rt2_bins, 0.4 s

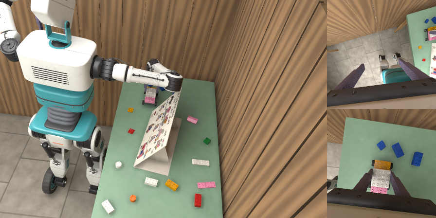R 382 -405 811, 21 2 -98, 10 -100 0, 63. L 272 138 1195, 0 0 -100, 0 -100 0, 128. Base. Camera -1019 -597 2182, 68 5 -74, 18 -98 11

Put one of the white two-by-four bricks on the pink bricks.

0 128 128 117 128 128 128 150 128 128 128 128 128 128 0 128 128 128
